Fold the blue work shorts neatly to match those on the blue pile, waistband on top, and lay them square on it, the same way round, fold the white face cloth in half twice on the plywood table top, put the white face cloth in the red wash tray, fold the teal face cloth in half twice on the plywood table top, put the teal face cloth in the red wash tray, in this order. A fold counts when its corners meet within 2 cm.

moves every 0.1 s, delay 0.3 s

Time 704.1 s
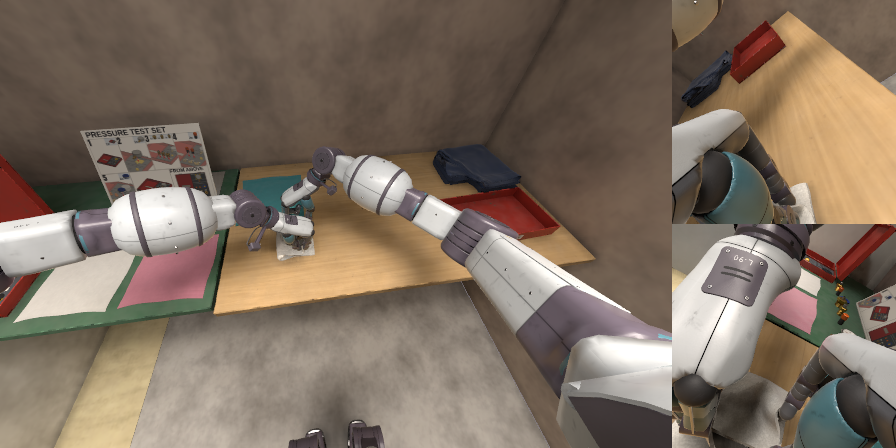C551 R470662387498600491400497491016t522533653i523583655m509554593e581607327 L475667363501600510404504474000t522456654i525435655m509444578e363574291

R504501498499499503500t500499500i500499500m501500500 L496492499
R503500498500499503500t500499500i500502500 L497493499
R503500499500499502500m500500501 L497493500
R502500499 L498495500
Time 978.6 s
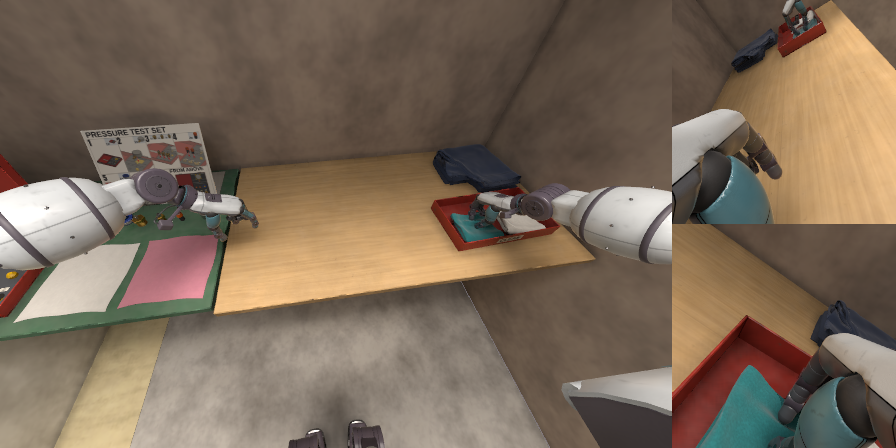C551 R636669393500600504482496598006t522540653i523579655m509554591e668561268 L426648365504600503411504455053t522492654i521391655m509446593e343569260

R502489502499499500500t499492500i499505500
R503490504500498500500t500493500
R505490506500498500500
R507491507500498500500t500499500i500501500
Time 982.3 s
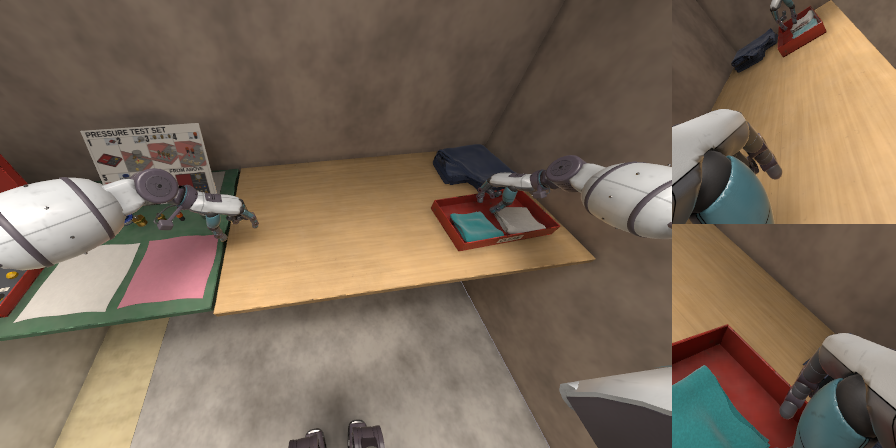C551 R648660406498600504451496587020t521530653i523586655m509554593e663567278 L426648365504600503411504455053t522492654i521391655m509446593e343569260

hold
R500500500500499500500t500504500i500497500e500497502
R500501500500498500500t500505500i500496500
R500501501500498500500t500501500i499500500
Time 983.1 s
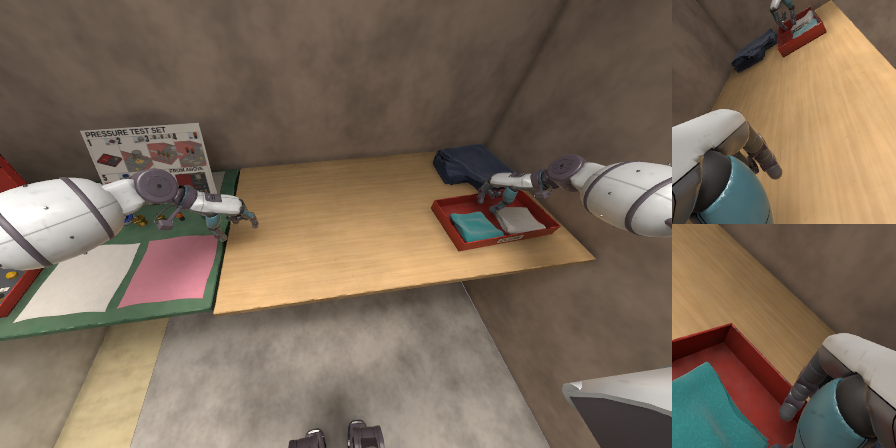C551 R649660406498600504447496585015t521533653i523583655m509554593e663568279 L426648365504600503411504455053t522492654i521391655m509446593e343569260

R500501500500496500500t502523493i504477493m500500496
R500502500501496500500t502519494i503482494m500500496
R501502500500496501500t499487504i498513504m500500503
R500502500500496501500m500500503
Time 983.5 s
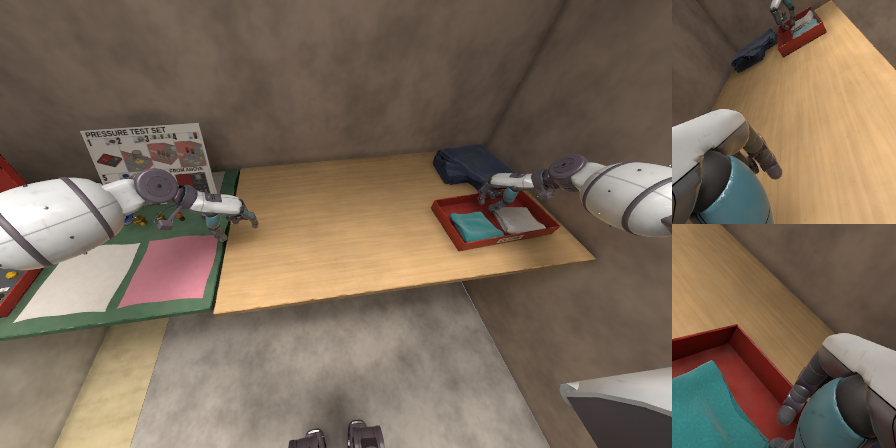C551 R649661407497600504442494581000t522544651i524573652m508554591e662569280 L426648365504600503411504455053t522492654i521391655m509446593e343569260

R500501501500496501500
R500502500500495500500m500500501
R501501500501496500500m500500501
R501501500501496500500
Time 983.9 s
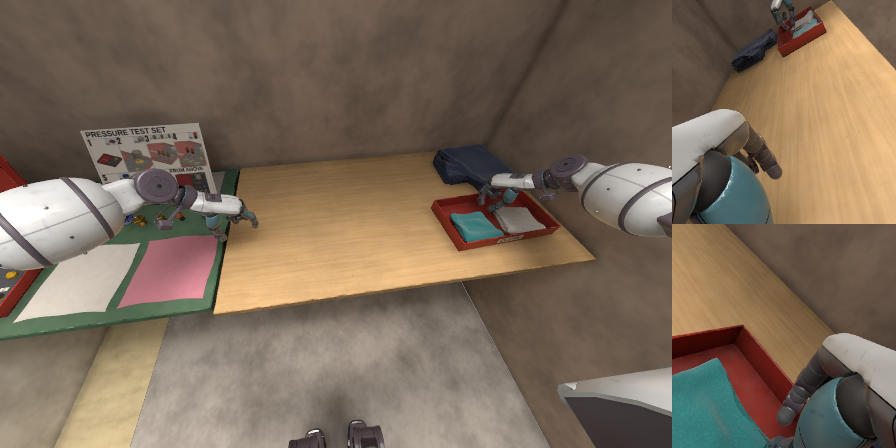C551 R649662406495600505437493577008t522538653i524579654m508554592e661571281 L426648365504600503411504455053t522492654i521391655m509446593e343569260

R501501500500496501500
R500502501500496501500
R500502501500496500500
R500502500500495500500
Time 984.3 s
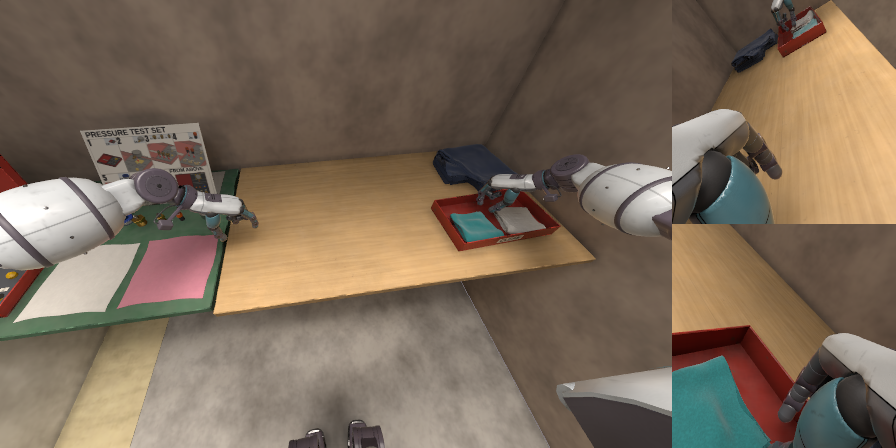C551 R649662407495600505432492573012t522535654i523581655m508554593e660572283 L426648365504600503411505455053t522492654i521391655m509446593e343569260

R501501500501496500500
R500502500501496501500
R500501500500496501500
R500502500500496500500
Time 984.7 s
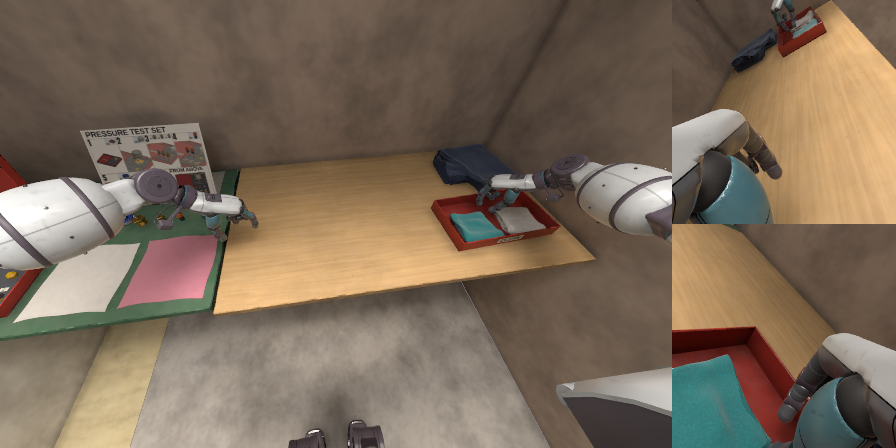C551 R649663407494600505428492569012t522535654i523581655m508554593e658574285 L426648365504600503411504455053t522492654i521391655m509446593e343569260

R501502501500496500500
R501502500500496500500
R500501500500495501500
R500501500500495501500
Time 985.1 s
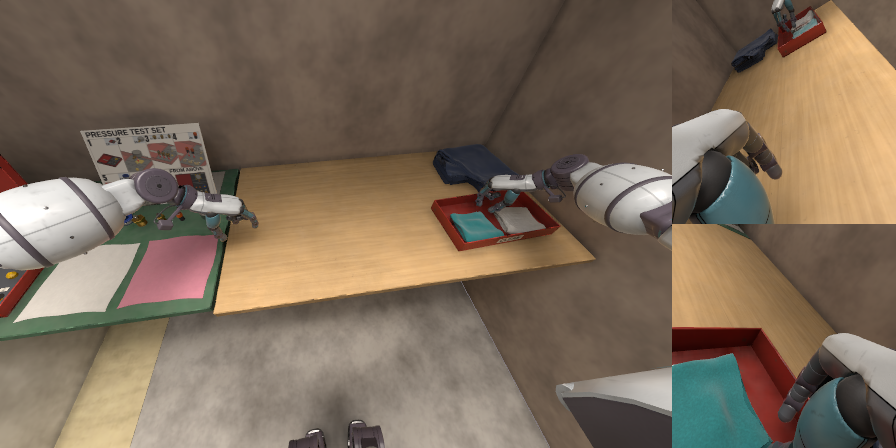C551 R649664407493600506424491564012t522535654i523581655m508554593e657575286 L426648365504600503411504455053t522492654i521391655m509446593e343569260

R500501501500496500500
R501501501501496500500
R500501500501496500500
R500502500500496500500
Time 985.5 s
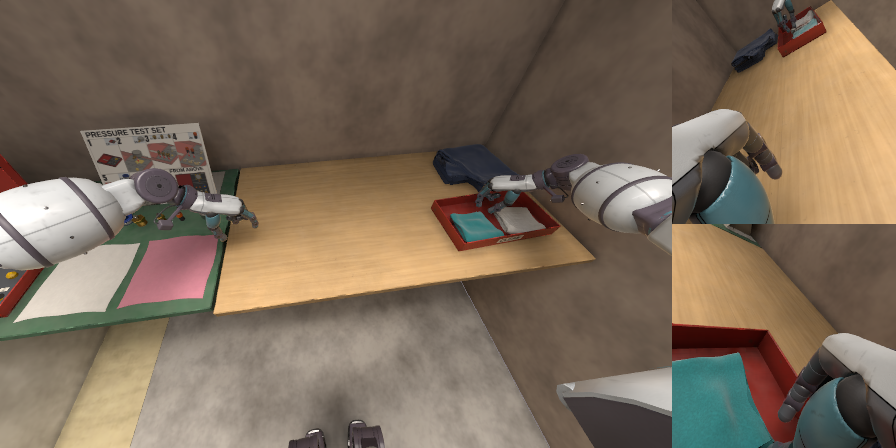C551 R649664407491599505420490559012t522535654i523581655m508554593e654577289 L426648365504600503411504455053t522492654i521391655m509446593e343569260

R500501500500496501500
R500501500500496501500
R501502500500496500500
R501502501500496500500
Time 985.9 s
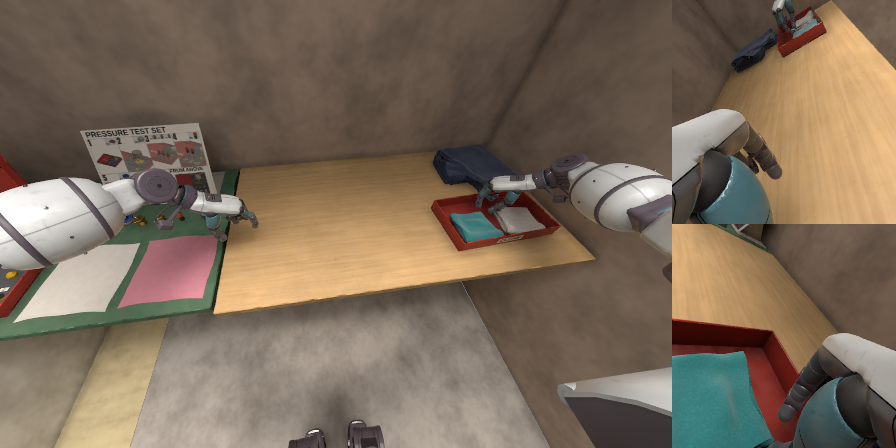C551 R649665407490599505416489554012t522535654i523581655m508554593e653578291 L426648365504600503411504455053t522492654i521391655m509446593e343569260

R500502500500496500500
R500502500500496500500
R500501500500495500500
R500501500501495501500
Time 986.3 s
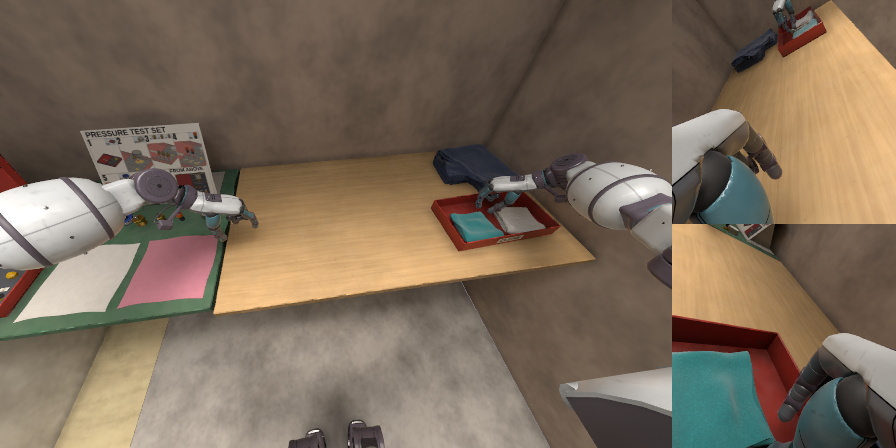C551 R650665407489599505414488549012t522535654i523581655m508554593e650580294 L426648365504600503411504455053t522492654i521391655m509446593e343569260

R500502500501496501500
R501502500500496500500
R501501501500496500500
R500501501500496500500
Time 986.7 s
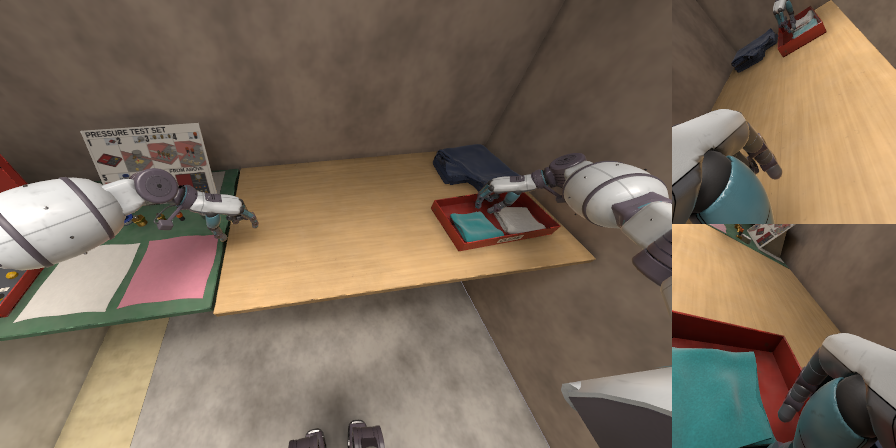C551 R650666407488599505411487543012t522535654i523581655m508554593e647581297 L426648365504600503411504455053t522492654i521391655m509446593e343569260

R500502500500496500500
R500501500500496500500
R500501501500496500500
R500501501500497500500
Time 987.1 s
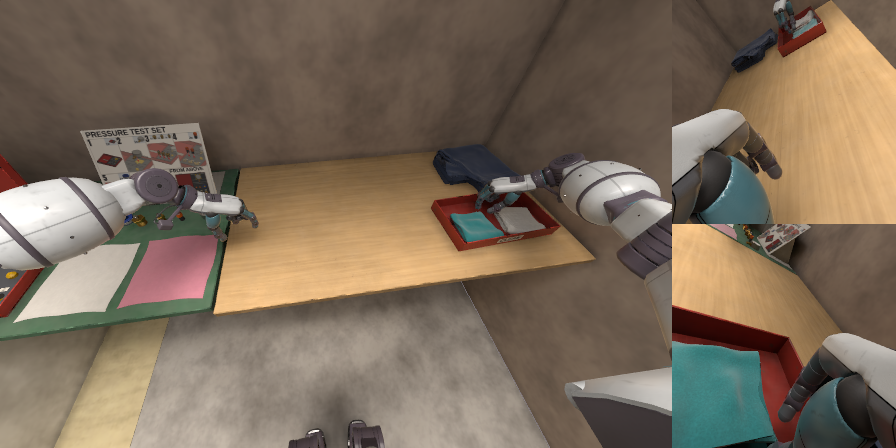C551 R650667407487599505408486537012t522535654i523581655m508554593e644582301 L426648365504600503411504455053t522492654i521391655m509446593e343569260

hold
R500501500500499500500
hold
hold
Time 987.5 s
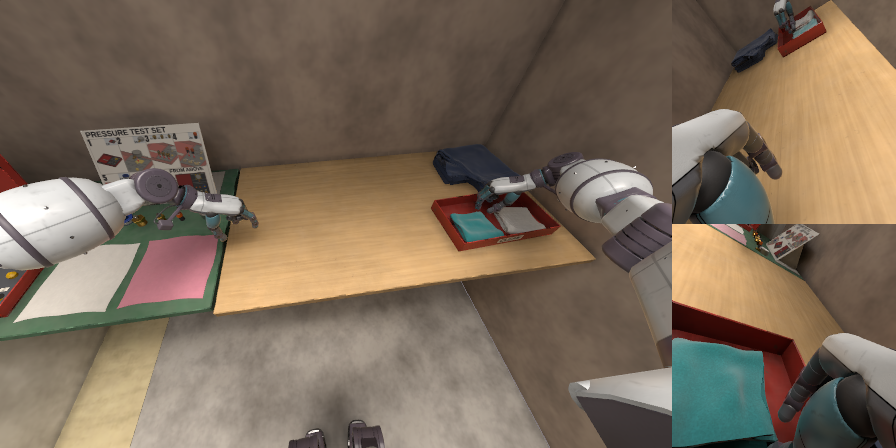C551 R650667407487599505407486533012t522535654i523581655m508554593e641582305 L426648365504600503411504455053t522492654i521391655m509446593e343569260

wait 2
R500501499
R500503499
R501504499
R500503499
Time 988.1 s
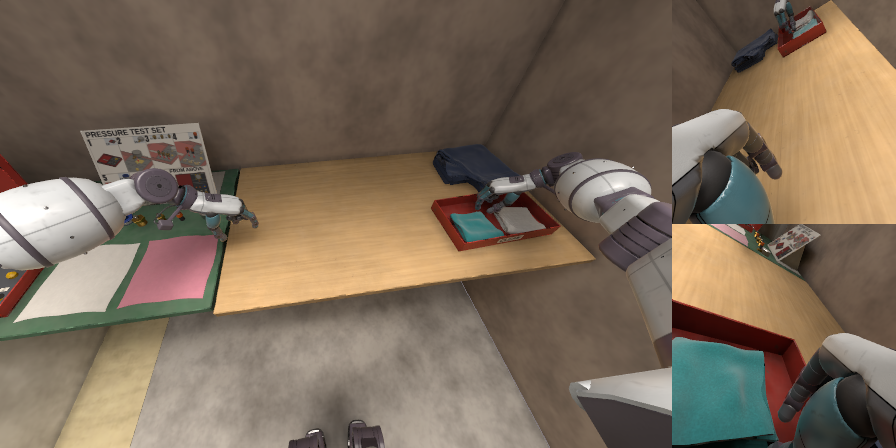C551 R650668407487599505406486532012t522535654i523581655m508554593e640582306 L426648365504600503411504455053t522492654i521391655m509446593e343569260

R500503499
R500503499500501500500
R500503499
R501503500
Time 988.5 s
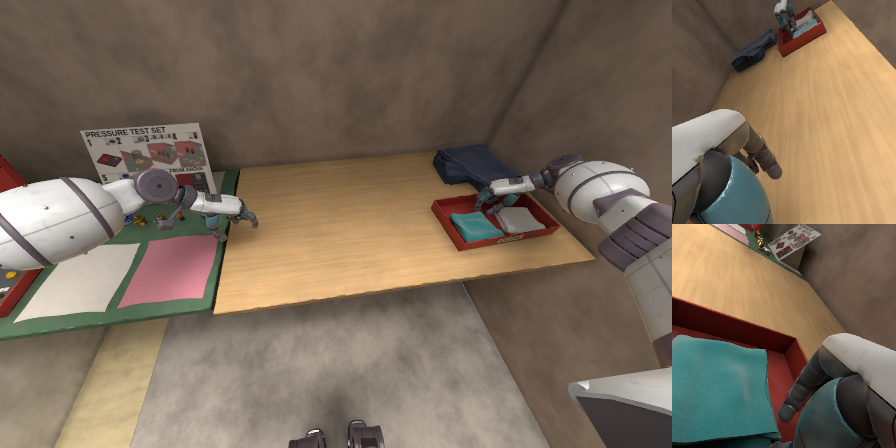C551 R650669406487599505406486532012t522535654i523581655m508554593e640583305 L426648365504600503411504455053t522492654i521391655m509446593e343569260

R500503500
R500503500
R501503500
R500503500
